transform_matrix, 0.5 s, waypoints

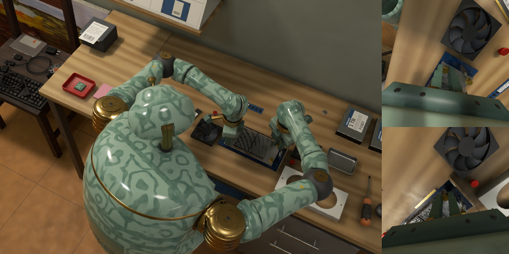R 580 -99 38, 1 0 -100, -22 -98 0, 15. L 460 47 39, -1 0 -100, 82 58 0, 15. Base. Camera -265 -467 1419, 40 39 -83, 73 -69 2
right matrix: 0.976 -0.219 0.005 0.580 -0.219 -0.976 -0.003 -0.099 0.006 0.002 -1.000 0.038; gripper: 0.015
left matrix: -0.576 0.817 -0.006 0.460 0.817 0.576 0.002 0.047 0.005 -0.003 -1.000 0.039; gripper: 0.015
base: 0.000 0.000 0.000

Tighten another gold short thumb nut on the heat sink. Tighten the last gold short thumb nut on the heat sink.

right matrix: 0.942 0.336 0.005 0.579 0.336 -0.942 0.001 -0.098 0.004 0.001 -1.000 0.039; gripper: 0.030
left matrix: -0.918 0.396 -0.007 0.460 0.396 0.918 -0.002 0.046 0.005 -0.005 -1.000 0.040; gripper: 0.030
